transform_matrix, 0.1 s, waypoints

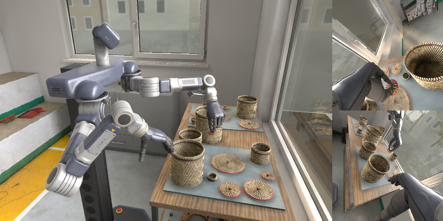R 360 -279 262, 2 3 -100, 71 70 3, 96, tips 15 -12 123, 21 106 124, 4 106 125, -13 107 122, -28 104 102. L 568 26 232, 1 -3 -100, -51 86 -3, 3, tips 15 -32 124, 16 -56 126, 7 -44 65, -10 -42 58, -22 -41 53. Base. Camera 572 -986 752, -21 90 -39, 97 23 -1
right matrix: -0.705 0.709 0.021 0.360 0.709 0.705 0.026 -0.279 0.004 0.033 -0.999 0.262; gripper: 0.096; thumb: 0.015 -0.012 0.123; index: 0.021 0.106 0.124; middle: 0.004 0.106 0.125; ring: -0.013 0.107 0.122; little: -0.028 0.104 0.102
left matrix: -0.858 -0.513 0.009 0.568 -0.513 0.858 -0.026 0.026 0.005 -0.027 -1.000 0.232; gripper: 0.003; thumb: 0.015 -0.032 0.124; index: 0.016 -0.056 0.126; middle: 0.007 -0.044 0.065; ring: -0.010 -0.042 0.058; little: -0.022 -0.041 0.053
base: 0.000 0.000 0.000

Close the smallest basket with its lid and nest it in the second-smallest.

right matrix: -0.698 0.716 0.020 0.360 0.716 0.697 0.023 -0.279 0.003 0.030 -1.000 0.262
left matrix: -0.918 -0.396 0.008 0.578 -0.396 0.917 -0.034 -0.025 0.006 -0.034 -0.999 0.228; gripper: 0.001; thumb: 0.016 -0.040 0.122; index: 0.017 -0.048 0.124; ring: -0.010 -0.042 0.057; little: -0.021 -0.041 0.053
